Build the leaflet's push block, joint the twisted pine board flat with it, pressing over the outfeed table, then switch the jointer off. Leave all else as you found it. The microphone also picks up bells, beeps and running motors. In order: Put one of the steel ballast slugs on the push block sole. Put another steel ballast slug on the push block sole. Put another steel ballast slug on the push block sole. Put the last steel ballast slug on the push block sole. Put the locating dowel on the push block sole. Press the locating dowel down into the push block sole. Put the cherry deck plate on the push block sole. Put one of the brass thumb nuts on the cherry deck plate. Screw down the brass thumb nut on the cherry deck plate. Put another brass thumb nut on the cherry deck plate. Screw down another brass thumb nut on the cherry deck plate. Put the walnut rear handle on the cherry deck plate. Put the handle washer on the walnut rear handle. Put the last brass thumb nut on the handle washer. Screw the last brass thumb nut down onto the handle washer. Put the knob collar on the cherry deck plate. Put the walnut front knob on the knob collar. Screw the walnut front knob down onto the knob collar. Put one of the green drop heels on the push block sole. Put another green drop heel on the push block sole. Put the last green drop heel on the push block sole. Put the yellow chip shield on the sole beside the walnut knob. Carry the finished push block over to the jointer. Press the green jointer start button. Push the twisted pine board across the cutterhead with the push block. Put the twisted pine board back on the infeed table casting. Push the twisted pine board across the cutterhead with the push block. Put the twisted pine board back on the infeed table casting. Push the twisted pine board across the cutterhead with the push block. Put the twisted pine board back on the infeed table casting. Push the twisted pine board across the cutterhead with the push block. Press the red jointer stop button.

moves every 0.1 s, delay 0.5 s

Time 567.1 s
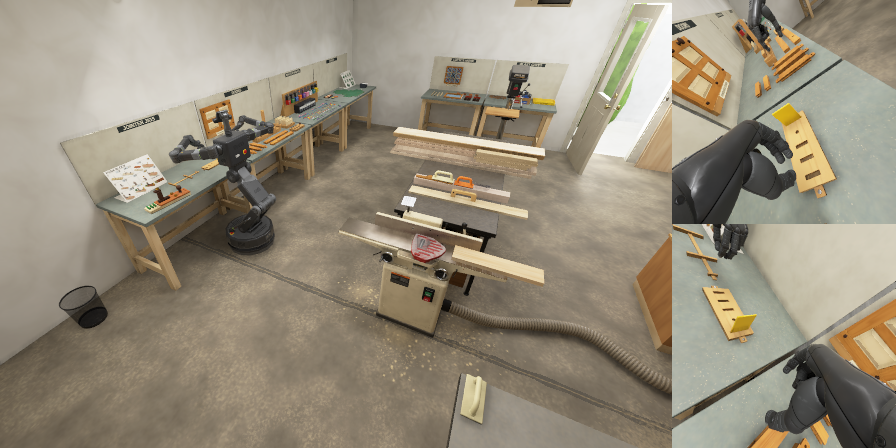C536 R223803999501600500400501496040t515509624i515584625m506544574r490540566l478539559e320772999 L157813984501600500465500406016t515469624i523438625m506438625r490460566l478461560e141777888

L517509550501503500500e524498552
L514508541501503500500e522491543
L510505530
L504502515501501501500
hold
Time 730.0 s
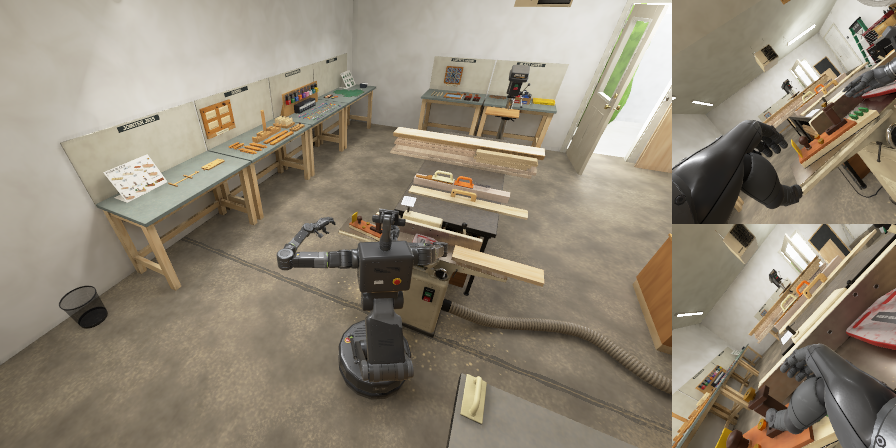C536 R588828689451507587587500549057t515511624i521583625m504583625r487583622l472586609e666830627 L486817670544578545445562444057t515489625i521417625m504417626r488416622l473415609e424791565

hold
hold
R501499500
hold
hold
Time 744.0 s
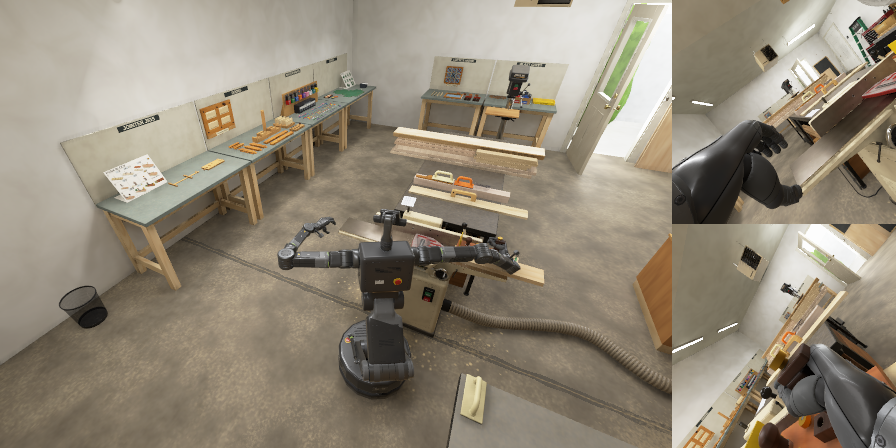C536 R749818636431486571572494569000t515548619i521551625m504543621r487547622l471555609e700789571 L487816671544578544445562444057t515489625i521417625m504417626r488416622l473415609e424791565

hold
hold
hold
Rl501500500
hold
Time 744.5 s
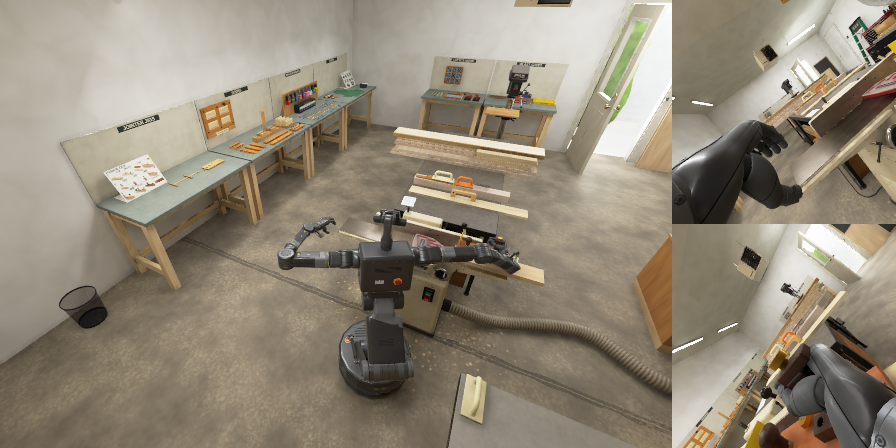C536 R749818636431486571572494569000t515548619i521551625m504543621r487547622l471555609e700789571 L487816671544578544445562444057t515489625i521417625m504417626r488416622l473415609e424791565

hold
Rl502499500
hold
hold
hold
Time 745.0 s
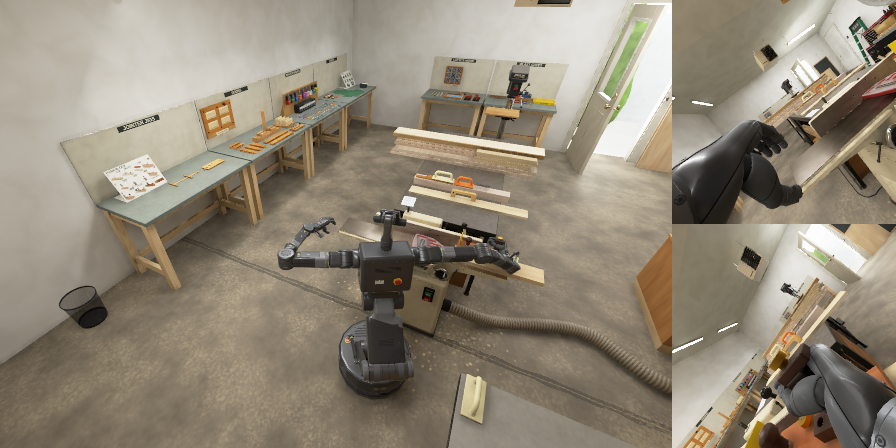C536 R749818636431486571572494569000t515548619i521551625m504543621r487547622l471555609e700789571 L487816671544578544445562444057t515489625i521417625m504417626r488416622l473415609e424791565

hold
hold
hold
hold
Ri497469481
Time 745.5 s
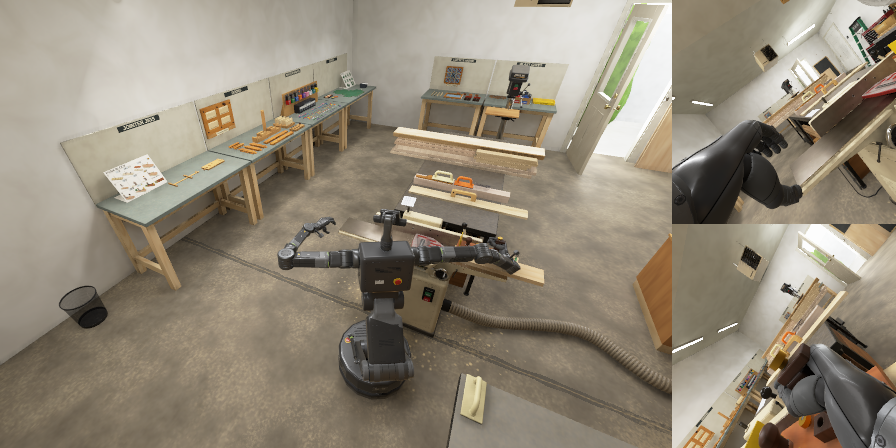C536 R749818636431486571572494569000t515548619i521551625m504543621r487547622l471555609e700789571 L487816671544578544445562444057t515489625i521417625m504417626r488416622l473415609e424791565

hold
hold
hold
hold
hold
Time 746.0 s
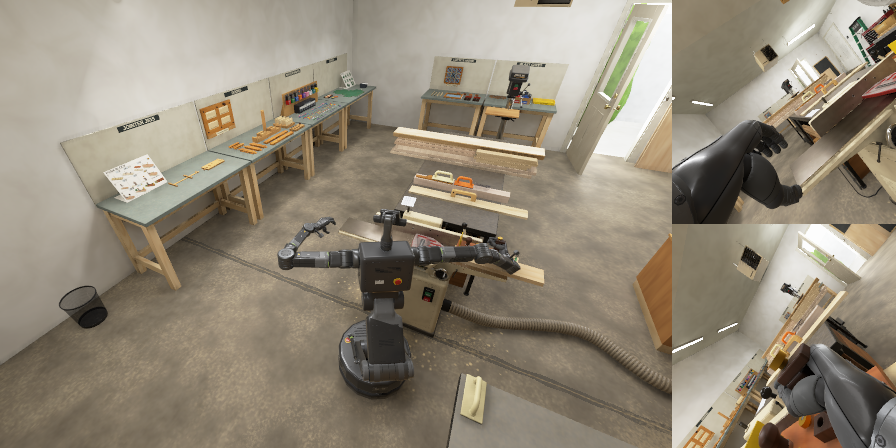C536 R749818636431486571572494569000t515548619i521551625m504543621r487547622l471555609e700789571 L487816671544578544445562444057t515489625i521417625m504417626r488416622l473415609e424791565

hold
hold
Rl503499500
hold
hold
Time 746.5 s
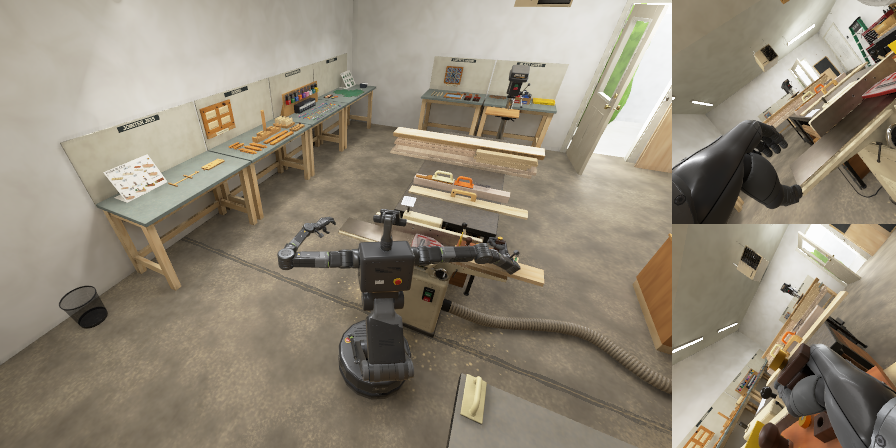C536 R749818636431486571572494569000t515548619i521551625m504543621r487547622l471555609e700789571 L487816671544578544445562444057t515489625i521417625m504417626r488416622l473415609e424791565

Rl501500500
hold
hold
Rl502499500
hold
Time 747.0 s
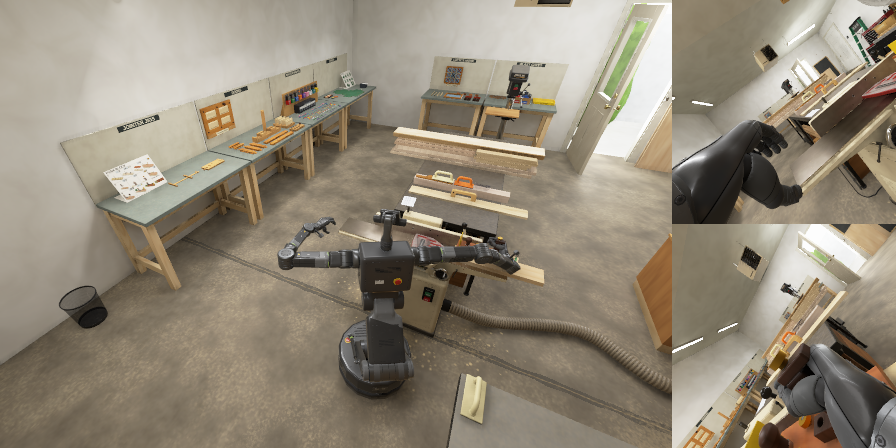C536 R749818636431486571572494569000t515548619i521551625m504543621r487547622l472554610e700789571 L487816671544578544445562444057t515489625i521417625m504417626r488416622l473415609e424791565

hold
hold
R498499499500499501500
R497504499501498501500
R496511499502496502500
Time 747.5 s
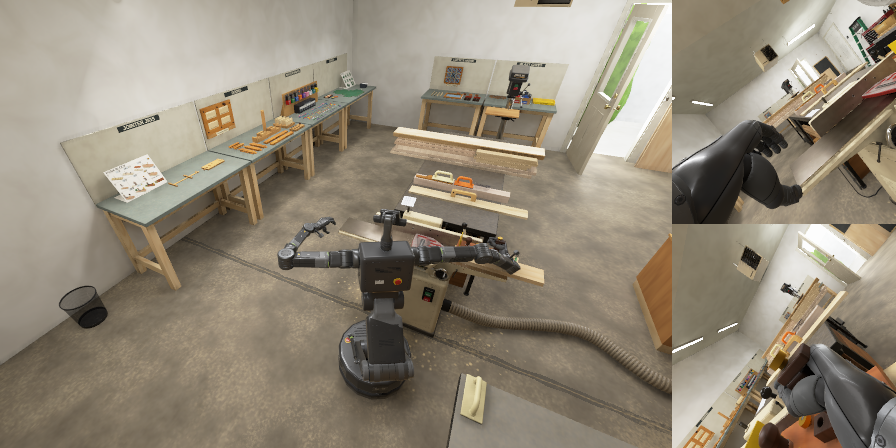C536 R749818636431486571572494569000t515548619i521551625m504543621r487547622l471554610e700789571 L487816671544578544445562444057t515489625i521417625m504417626r488416622l473415609e424791565

R495513499503496502500
R495512499503497501500
R496508499502498501500
R497504499
R497502500m502493495
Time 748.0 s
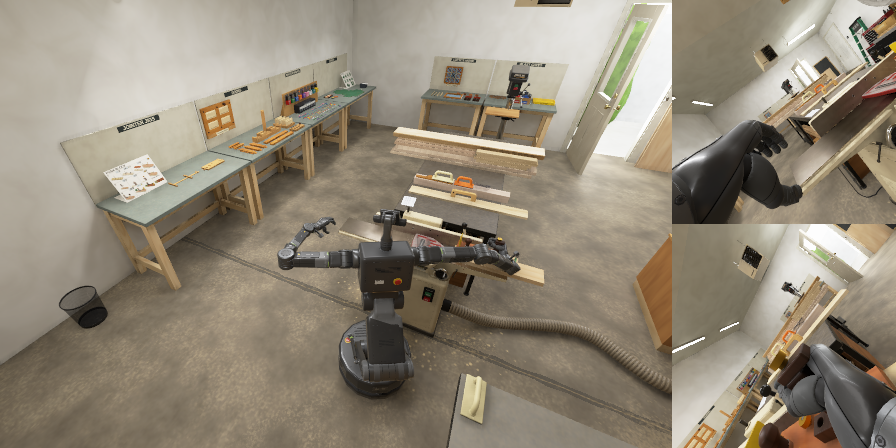C536 R748820635429486569570493571000t515548619i521551625m504543621r487547622l471553610e700791572 L487816670544578545445562444057t515489625i521417625m504417626r488416622l473415609e424791565

R498500501
hold
hold
hold
hold
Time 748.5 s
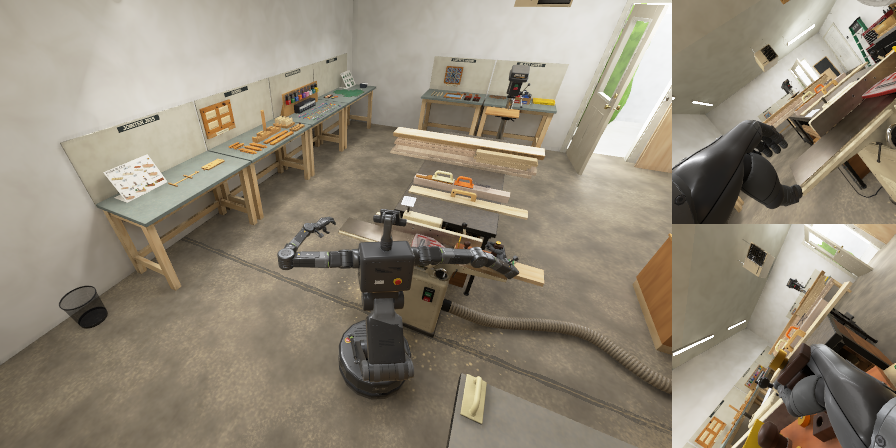C536 R747826634427482565567491573000t515548619i521551625m504543621r487547622l471553610e699802578 L487816670544578545445562444057t515489625i521417625m504417626r488416622l473415609e424791565

hold
Rt508539471
hold
hold
hold
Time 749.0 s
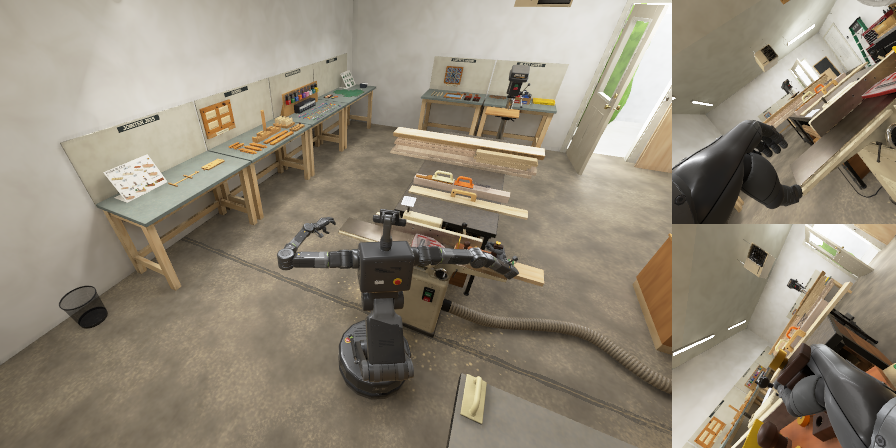C536 R747827635426483565567491573000t515548619i521551625m504543621r487547622l471553610e699803578 L486817670544578545445562444057t515489625i521417625m504417626r488416622l473415609e424791565

hold
Rl501499500
hold
hold
hold
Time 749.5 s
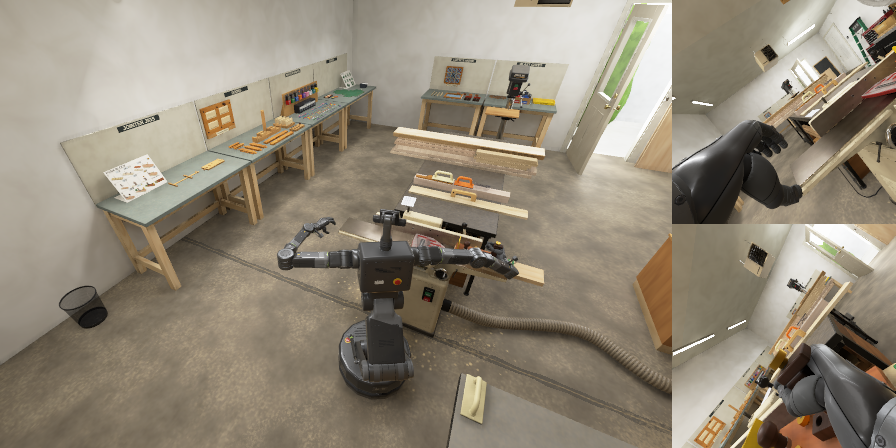C536 R747827635426483565567491573000t515548619i521551625m504543621r487547622l472553610e699804578 L486817670544578545445562444057t515489625i521417625m504417626r488416622l473415609e424791565

hold
hold
hold
hold
hold
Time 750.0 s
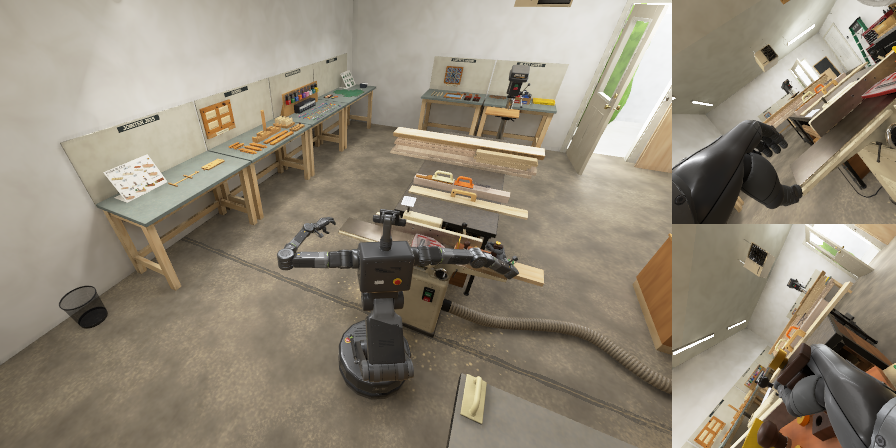C536 R747827635426483565567491573000t515548619i521551625m504543621r487547622l471553610e699804578 L486817670544578545445562444057t515489625i521417625m504417626r488416622l473415609e424791565

hold
hold
hold
hold
hold
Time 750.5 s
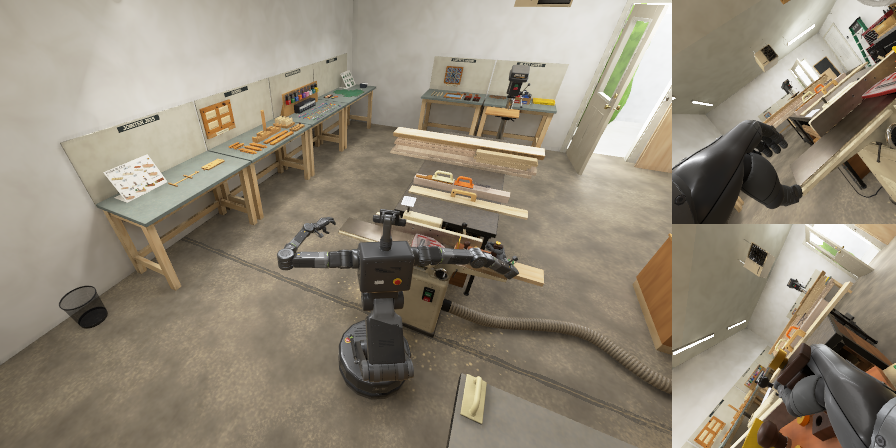C536 R747827635426483565567491573000t515548619i521551625m504543621r487547622l471553610e699804578 L486816670544578545445562444057t515489625i521417625m504417626r488416622l473415609e424791565

hold
hold
hold
hold
hold
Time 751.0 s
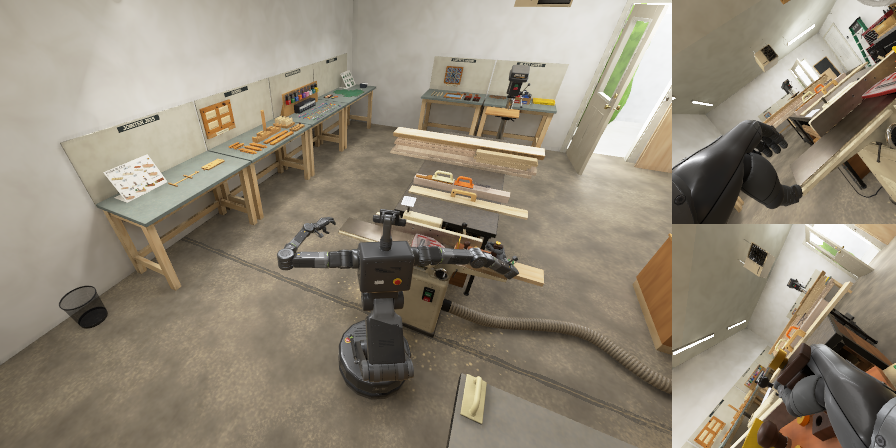C536 R747827635426483565567491573000t515548619i521551625m504543621r487547622l471553610e699804578 L486816670544578545445562444057t515489625i521417625m504417626r488416622l473415609e424791565

hold
hold
Rl501499500
hold
hold
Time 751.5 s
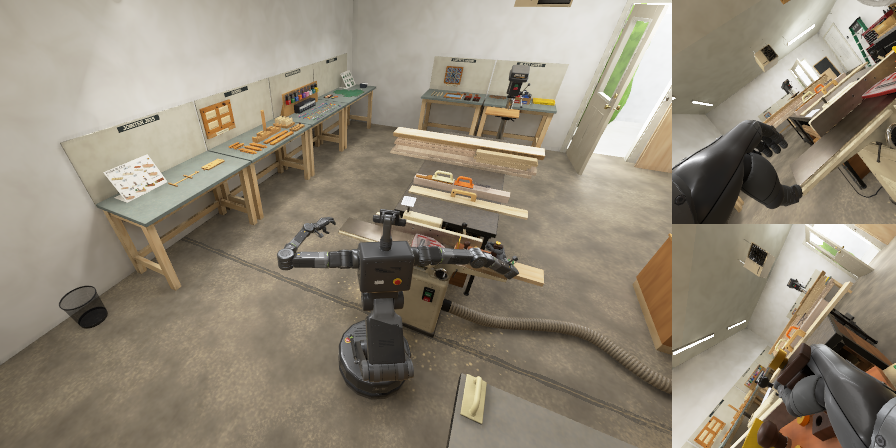C536 R747827635426483565567491573000t515548619i521551625m504543621r487547622l471553610e699804578 L486816670544578545445562444057t515489625i521417625m504417626r488416622l473415609e424791565

Rl501498499
hold
hold
Rl501500500
hold
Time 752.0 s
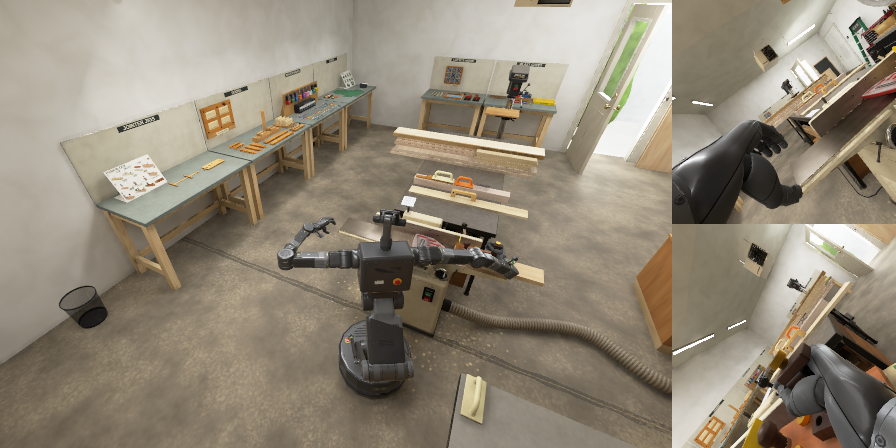C536 R747827635426483565567491573000t515548619i521551625m504543621r487547622l471553610e699804578 L486816670544578545445562444057t515489625i521417625m504417626r488416622l473415609e424791565

hold
Rl502500500
hold
hold
hold
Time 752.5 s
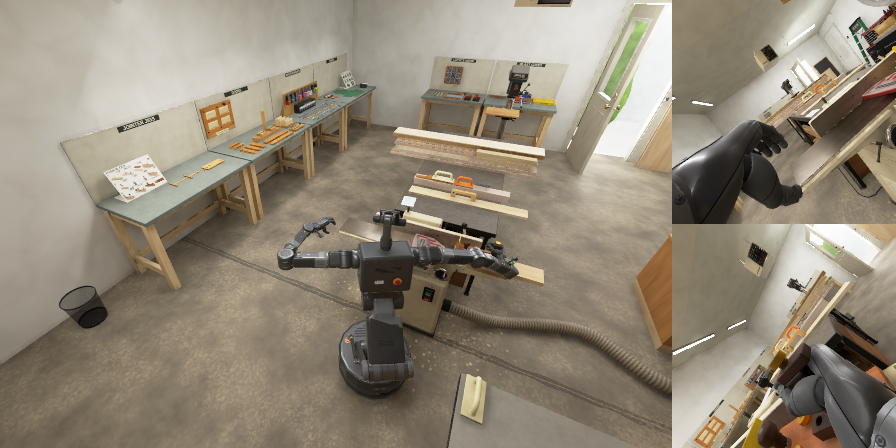C536 R747827635426483565567491573000t515548619i521551625m504543621r487547622l470551609e699804578 L486816670544578545445562444057t515489625i521417625m504417626r488416622l473415609e424791565

hold
hold
hold
hold
hold
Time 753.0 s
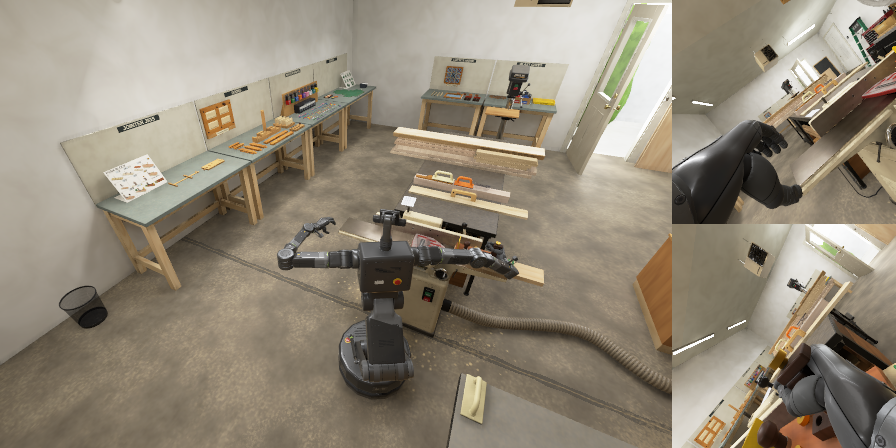C536 R747827635426483565567491573000t515548619i521551625m504543621r487547622l471552609e699804578 L486816670544578545445562444057t515489625i521417625m504417626r488416622l473415609e424791565

hold
hold
hold
hold
hold
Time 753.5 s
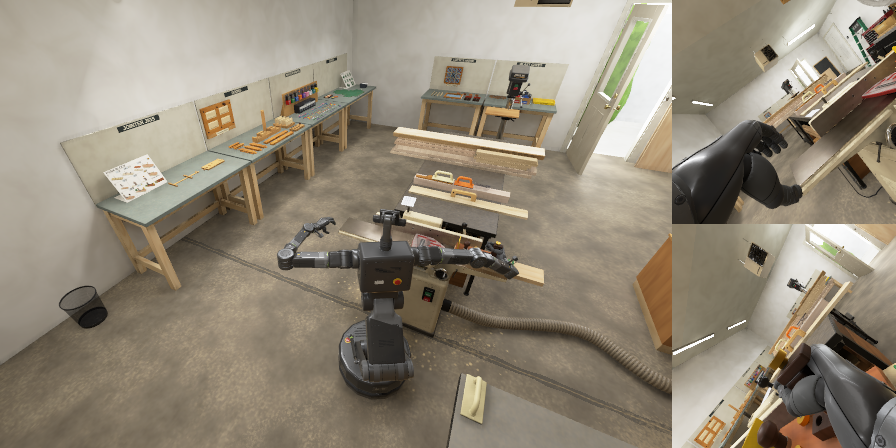C536 R747827635426483565567491573000t515548619i521551625m504543621r487547622l471552609e699804578 L486816670544578545445562444057t515489625i521417625m504417626r488416622l473415609e424791565

hold
hold
hold
hold
hold
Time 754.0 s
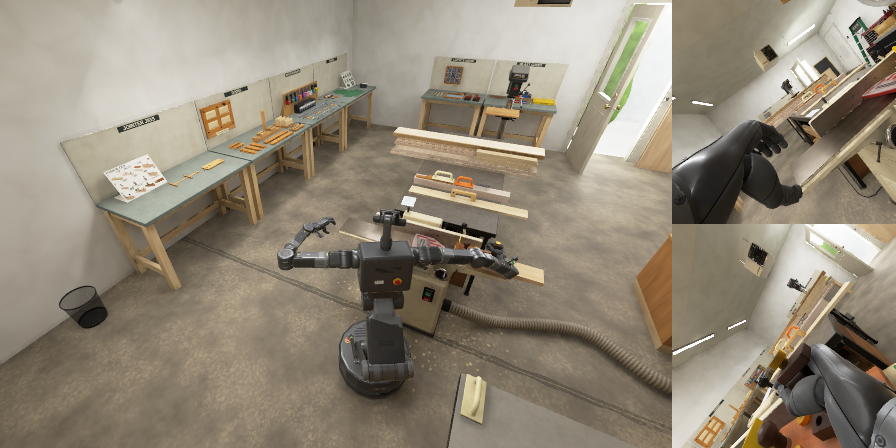C536 R747827635426483565567491573000t515548619i521551625m504543621r487547622l471552609e699804578 L486816670544578545445562444057t515489625i521417625m504417626r488416622l473415609e424791565

hold
hold
hold
hold
hold
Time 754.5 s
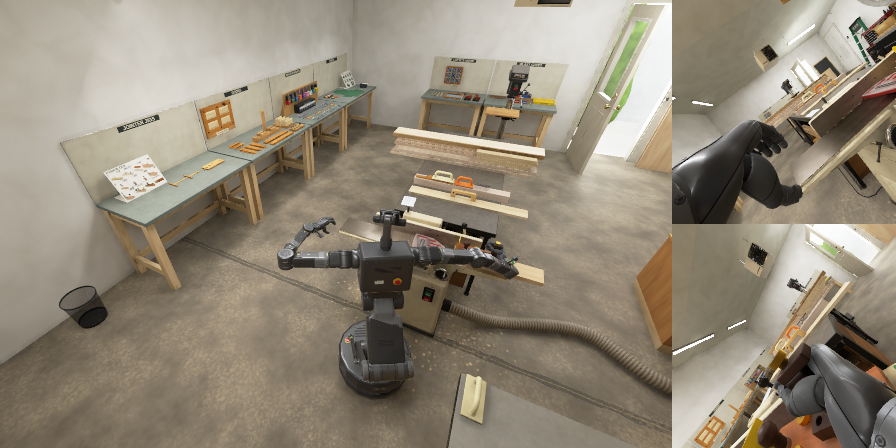C536 R747827635426483565567491573000t515548619i521551625m504543621r487547622l471552609e699804578 L486816670544578545445562444057t515489625i521417625m504417626r488416622l473415609e424791565

hold
hold
hold
Rl501500500
hold
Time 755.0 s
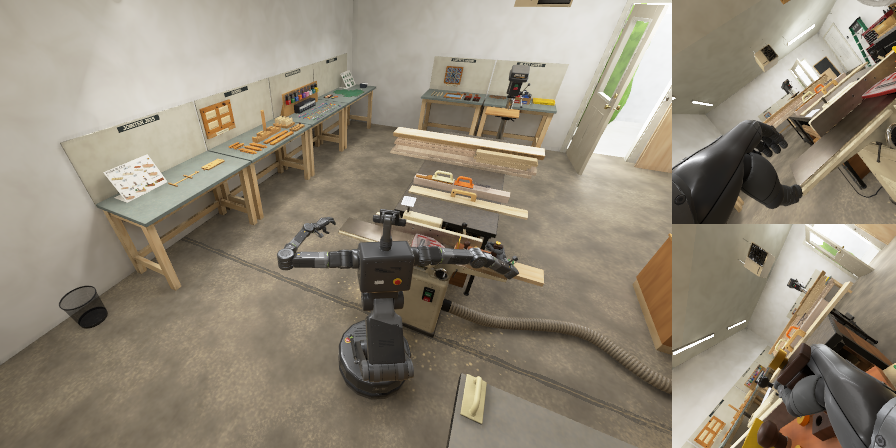C536 R747827635426483565567491573000t515548619i521551625m504543621r487547622l471552609e699804578 L486816670544578545445562444057t515489625i521417625m504417626r488416622l473415609e424791565

hold
hold
Rl502500500
hold
hold
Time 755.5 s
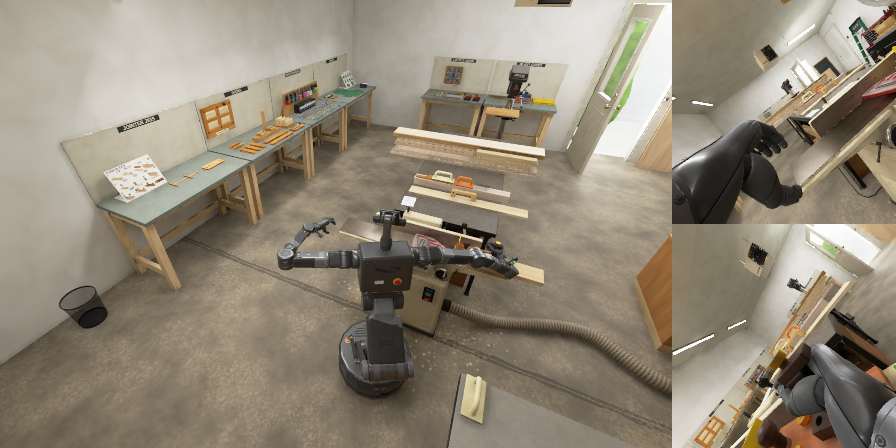C536 R747827635426483565567491573000t515548619i521551625m504543621r487547622l471552609e699804578 L486816670544578545445562444057t515489625i521417625m504417626r488416622l473415609e424791565

hold
Rl501500500
hold
R499500502
R501502505
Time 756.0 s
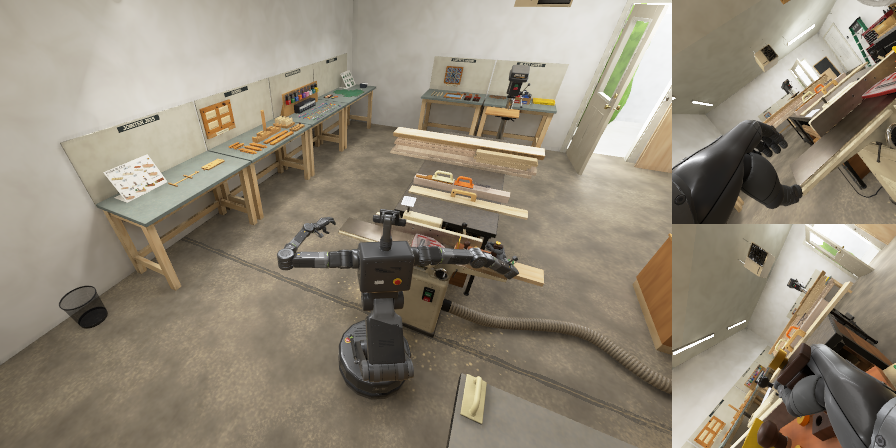C536 R747827635426483565567491573000t515548619i521551625m504543621r487547622l471552609e699804578 L486816670544578545445562444057t515489625i521417625m504417626r488416622l473415609e424791565

R500505509
R497508515
R492510519
R483510521
R474510521l499500500
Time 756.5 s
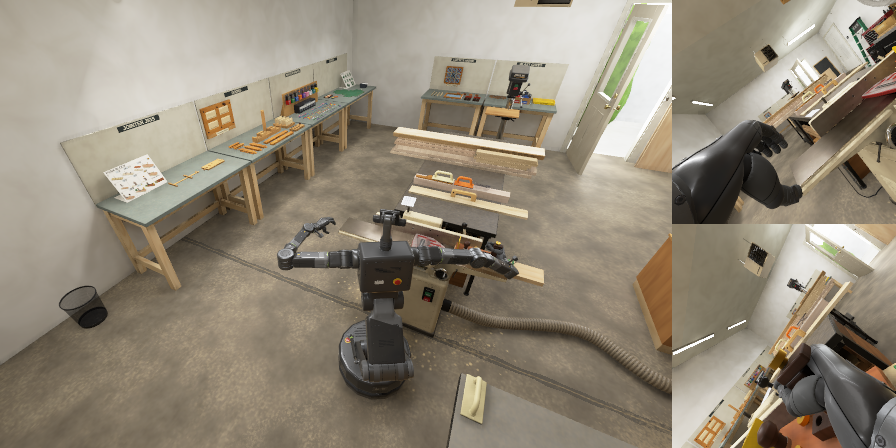C536 R747827635426483565567490573000t515548619i521551625m504543621r487547622l471553610e699804578 L486816670544578545445562444057t515489625i521417625m504417626r488416622l473415609e424791565

R468510521t508537473i497471483l501497499
R465510520i497470483
R465510520t508537472
R465510519m502492495l501498499
R465510519i496469482
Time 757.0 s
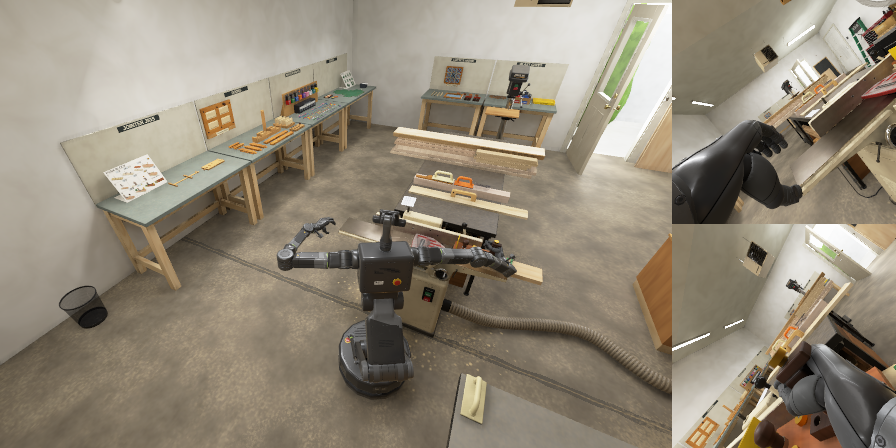C536 R746827639427486567569490572000t515549619i521551625m504543621r487547622l472553610e699802578 L486816670544578545445563444057t515489625i521417625m504417626r488416622l473415609e424791565

R465510520l500499500
R464510520
R463510520
R462510520l500499500
R462510520
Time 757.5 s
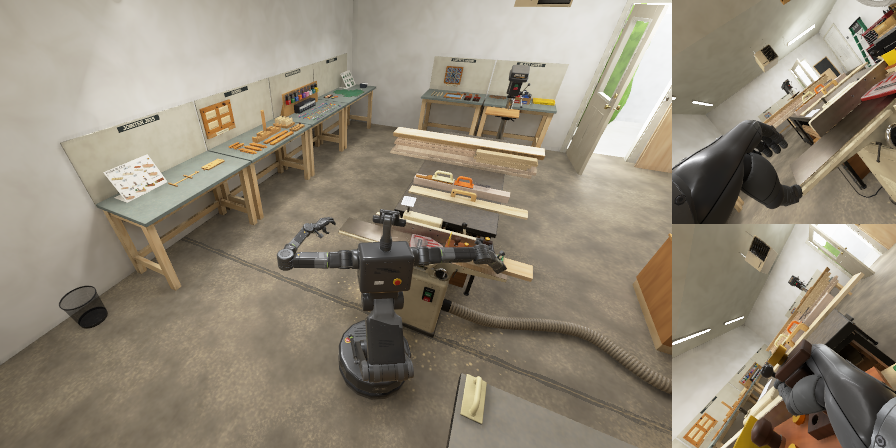C536 R734828646427488567568489573000t515550619i521552626m504544621r487547622l473550608e700791572 L486817670544578545445563444057t515489625i521417625m504417626r488416622l473415609e424791565

R461510519
R461510519l500499500
R461510519
R462510519
R463510518l500499500
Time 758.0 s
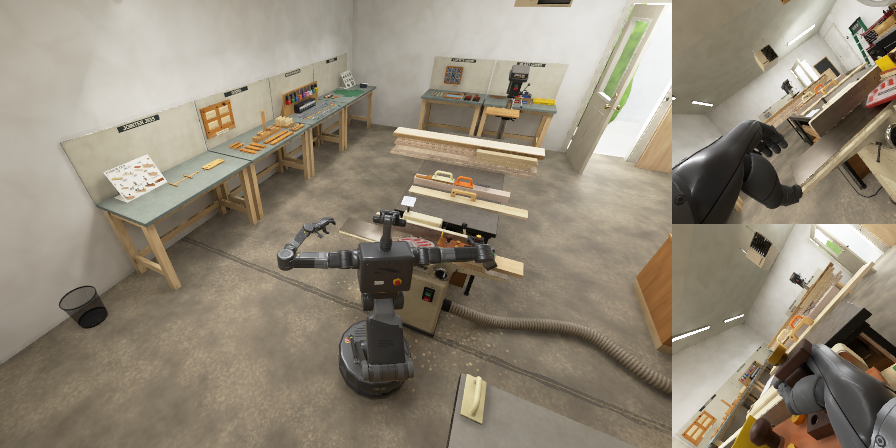C536 R720829654426490567568489573000t515550619i522552626m504544621r487547622l473549609e700786568 L486816670544578545445563444057t515489625i521417625m504417626r488416622l473415609e424791565

R465510517
R471510514
R479510511
R485510507
hold
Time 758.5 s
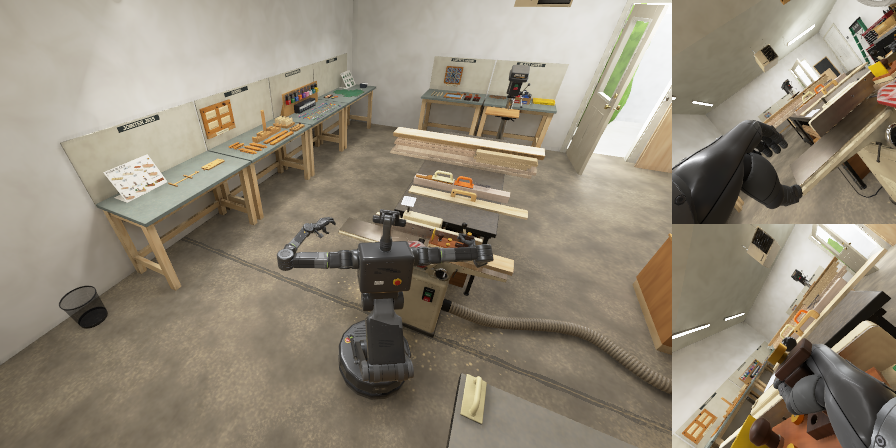C536 R707829660426490567568489573000t515550619i522552626m504544621r487547622l473548609e699784566 L486816670544578545445563444057t515489625i521417625m504417626r488416622l473415609e424791565

hold
R488509506
hold
hold
hold
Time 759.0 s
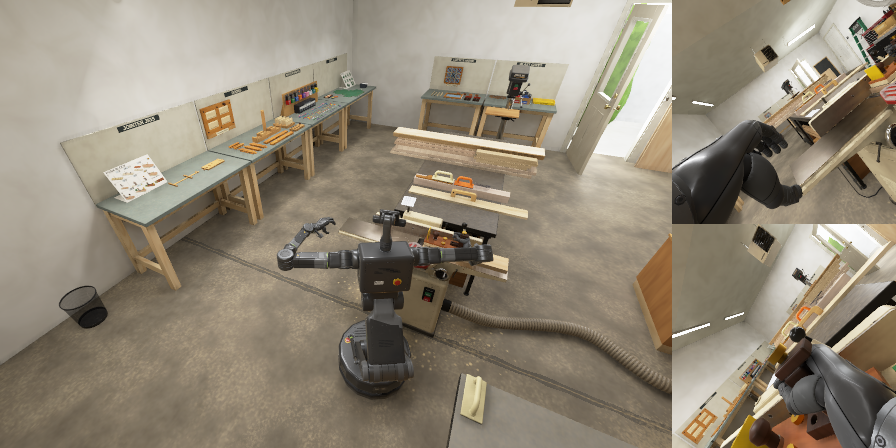C536 R701829664426490567568489573000t515550619i522552626m504544621r487547622l473548609e699784566 L486816670544578545445563444057t515489625i521417625m504417626r488416622l473415609e424791565

hold
hold
hold
R486510507
R483510508
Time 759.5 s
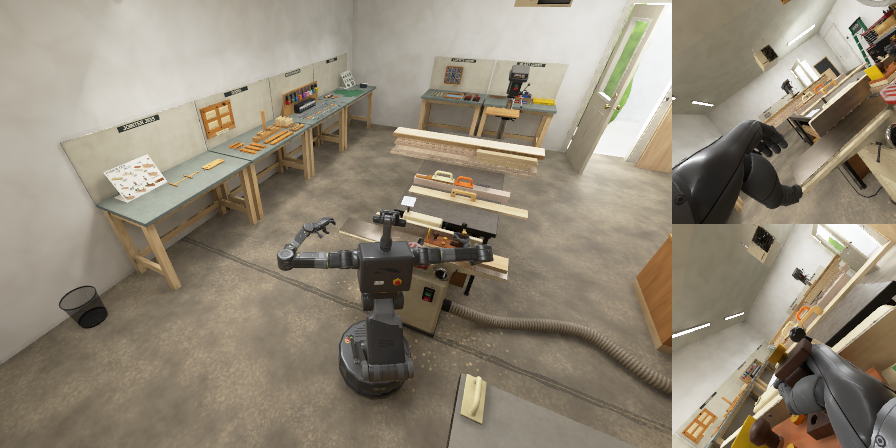C536 R701829664426490567568489573000t515550619i522551626m504544621r487547622l473547609e699784566 L486816670544578545445563444057t515489625i521417625m504417626r488416622l473415609e424791565

R476510511
R471510514
R466509516
R464509517
R464510517
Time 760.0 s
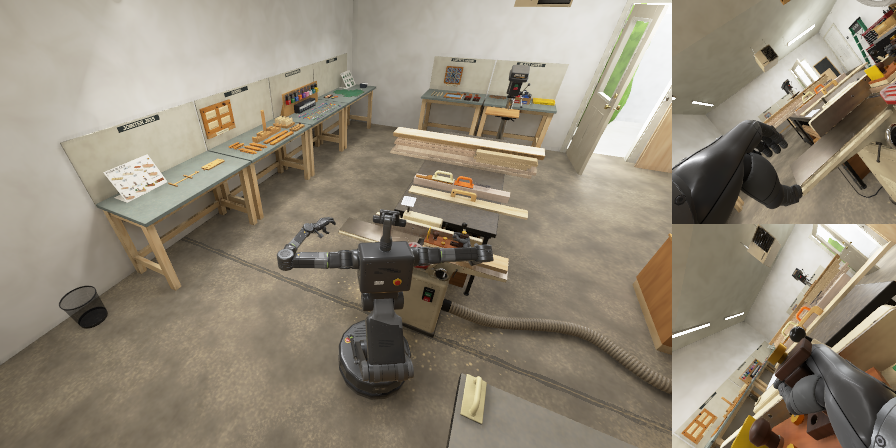C536 R701829664426490567568489573000t515550619i522551626m504544621r487547622l473547609e699784566 L486816670544578545445563444057t515489625i521417625m504417626r488416622l473415609e424791565

R465509517
R465509517
R465509517
R465510517
R464509518
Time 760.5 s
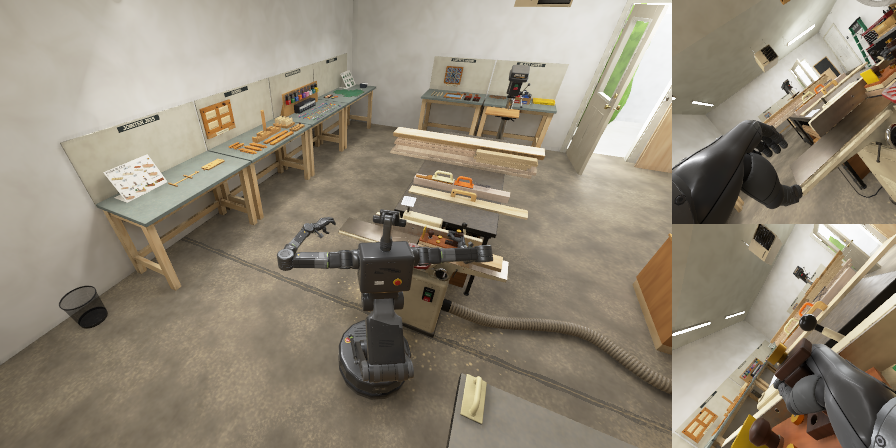C536 R692829668426490567568489573000t515550619i522551626m504544622r487547622l473547609e699785567 L486816670544578545445563444057t515489625i521417625m504417626r488416622l473415609e424791565

R464509518
R464509517
R465509517
R466510517
R465509517
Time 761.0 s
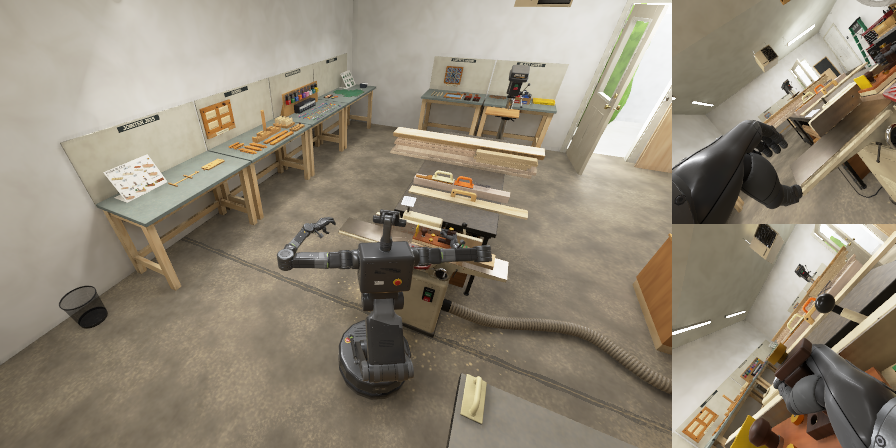C536 R682829673426490567568488573000t515550619i522551626m504544622r487547622l473547609e700787569 L486816670544578545445563444057t515489625i521417625m504417626r488416622l473415609e424791565

R465509517
R465509517
R466510517
R467510517
R467510517
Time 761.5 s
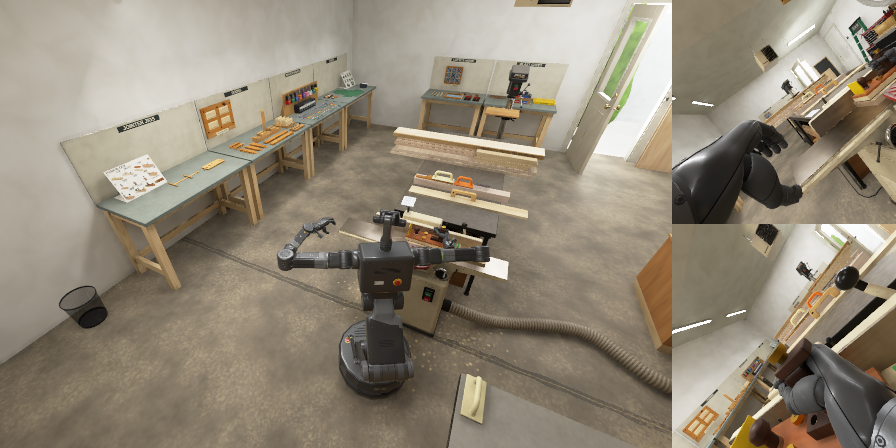C536 R670829680426490567568489573000t515550619i522551626m504544621r487547622l473547609e700791573 L486816670544578545445563444057t515489625i521417625m504417626r488416622l473415609e424791565

R466510517
R466510517
R467510517
R467510517
R467510517
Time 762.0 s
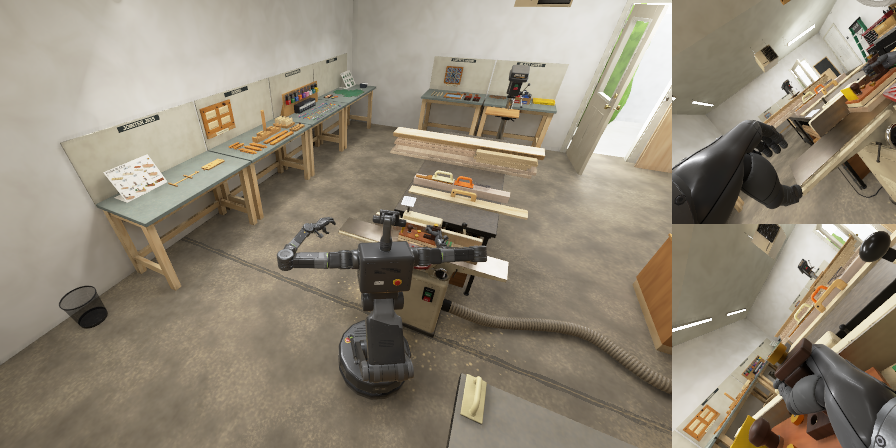C536 R658829686426490567568489573000t515550619i522551626m504544621r487547622l473547609e699795579 L486816670544578545445563444057t515489625i521417625m504417626r488416622l473415609e424791565

R466510517
R467510517
R467510517
R467510517
R467510517
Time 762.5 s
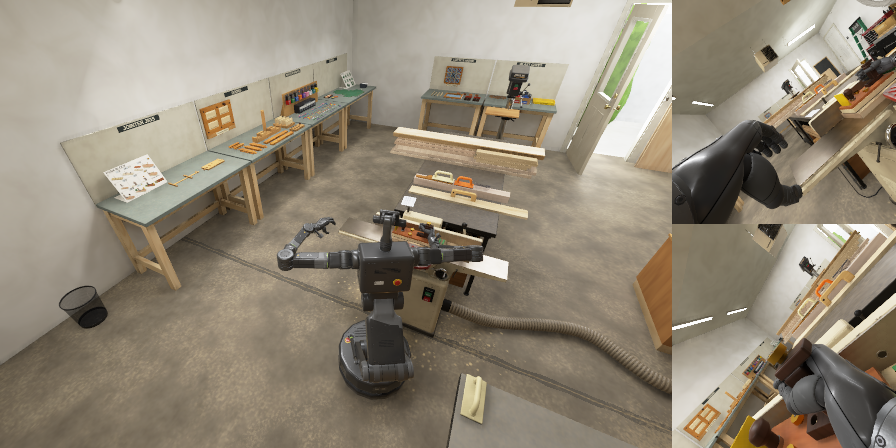C536 R647829692427490567568489573000t515550619i522551626m504544621r487547622l473547609e698801585 L486816670544578545445563444057t515489625i521417625m504417626r488416622l473415609e424791565

R467510517
R467510518
R466510518
R467510517
R467510517
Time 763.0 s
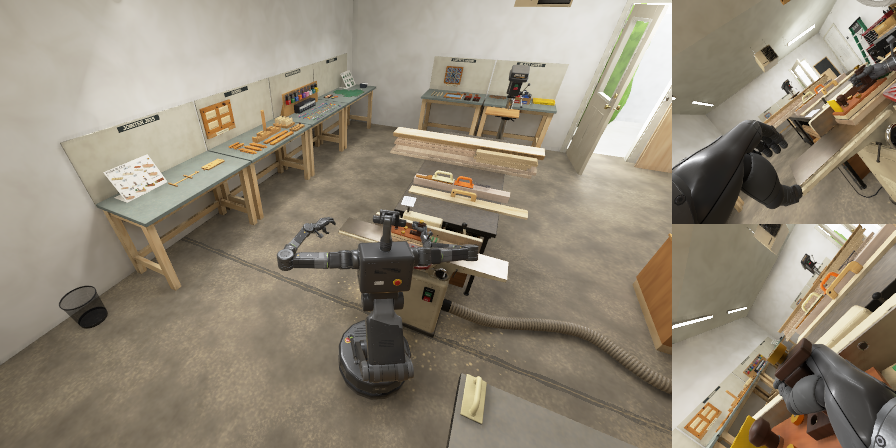C536 R636829697427490567568489573000t515550619i522551626m504544621r487547622l473547609e696806593 L486816670544578545445563444057t515489625i521417625m504417626r488416622l473415609e424791565

R468510517
R467510517
R467510517
R467510517
R468510517
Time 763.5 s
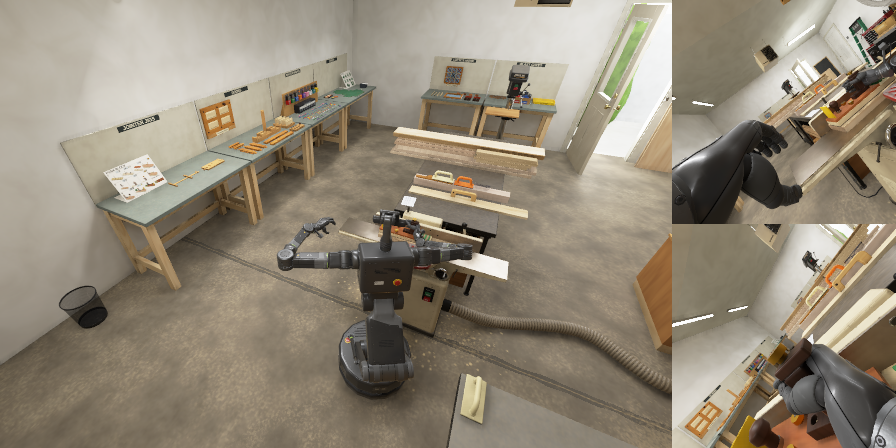C536 R624829703427490567568489573000t515550619i522551626m504543621r487547622l473547609e691812602 L486816670544578545445563444057t515489625i521417625m504417626r488416622l473415609e424791565

R468510517
R468510517
R467510518
R467510518
R468510517
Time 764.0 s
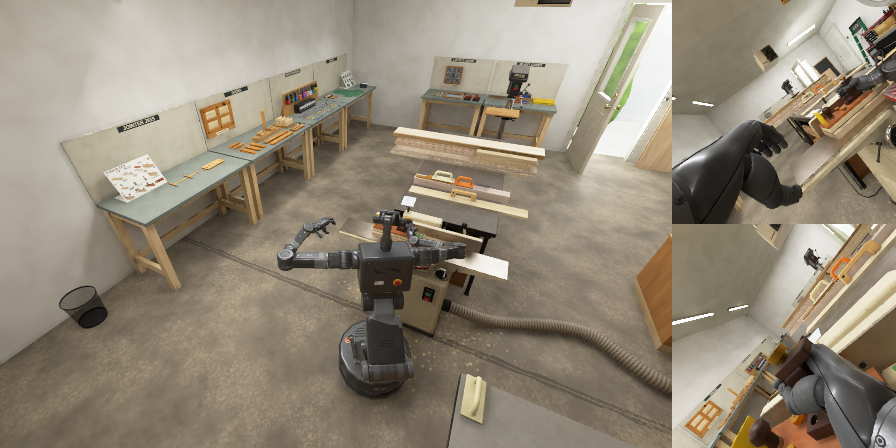C536 R613829709427490567568489573000t515550619i522551625m504543621r487547622l473547609e686817610 L486816670544578545445563444057t515489625i521417625m504417626r488416622l473415609e424791565

R468510517
R468510517
R468510517
R467510517
R468510517
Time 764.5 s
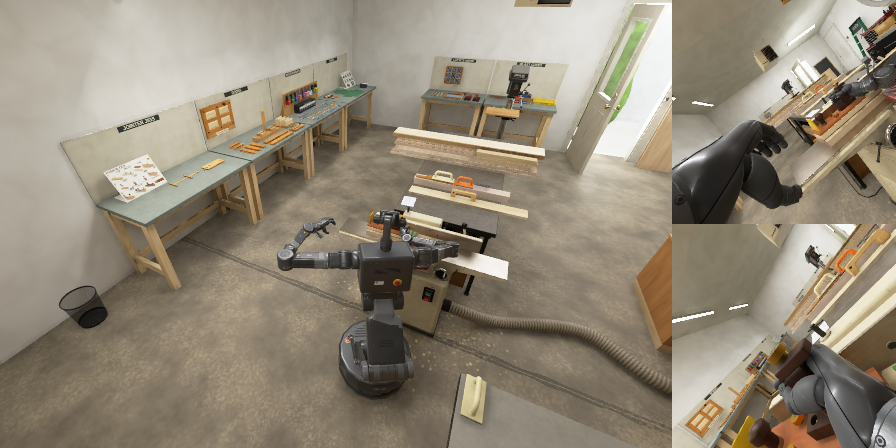C536 R602829715427490567568489573000t515550619i522551625m504543621r487547622l473547609e678822619 L486816670544578545445563444057t515489625i521417625m504417626r488416622l473415609e424791565

R468510517
R469510517
R469510517
R469510517
R469510517
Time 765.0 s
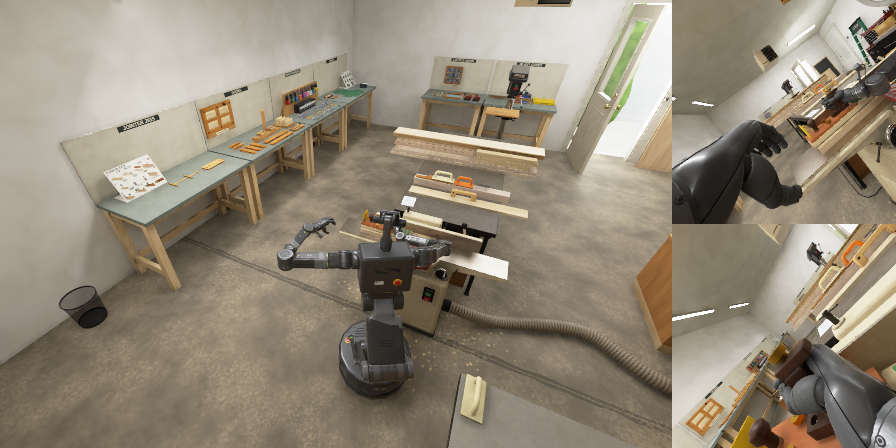C536 R590829721427490567568489573000t515550619i522551625m504543621r487547622l473547609e669825626 L486816670544578545445563444057t515489625i521417625m504417626r488416622l473415609e424791565

R469510517
R469510517
R470510517
R469510517
R469510517
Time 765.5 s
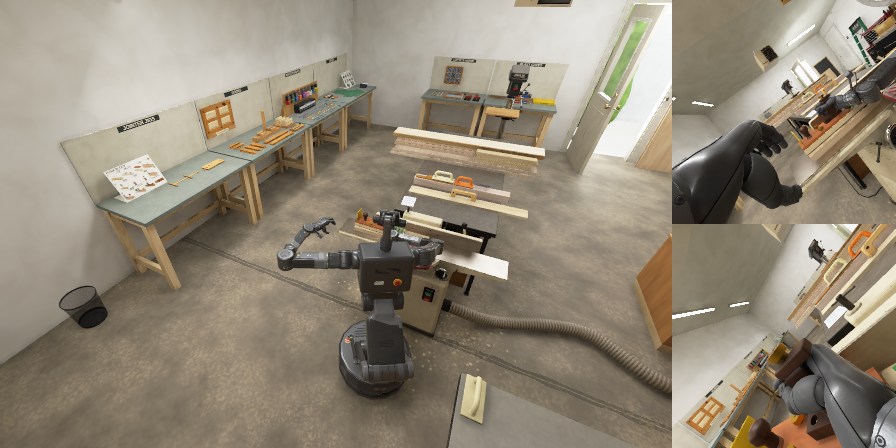C536 R579829727427490567568489573000t515550619i522551625m504543621r487547622l473547609e659828633 L486816670544578545445563444057t515489625i521417625m504417626r488416622l473415609e424791565

R469510517
R469510517
R470510517
R470510516
R471510516
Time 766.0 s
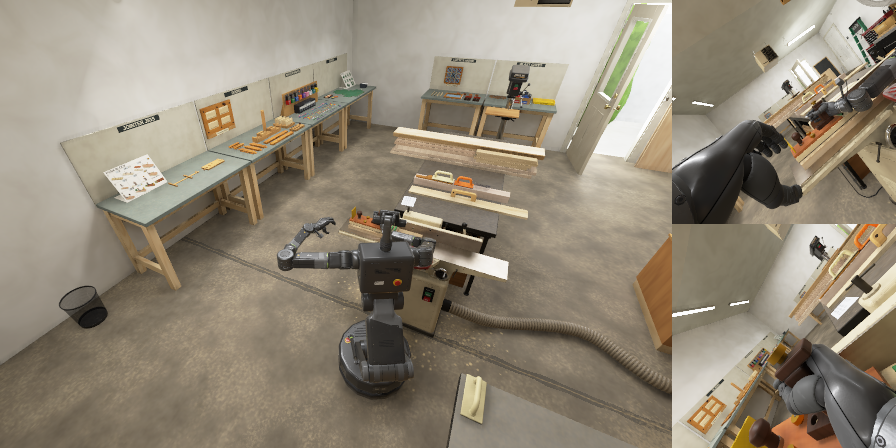C536 R568829733427490567568490573000t515550619i522551625m504543621r487547622l473547609e648830638 L486816670544578545445563444057t515489625i521417625m504417626r488416622l473415609e424791565

R472510515
R473511515
R474511514
R474511514
R474511514
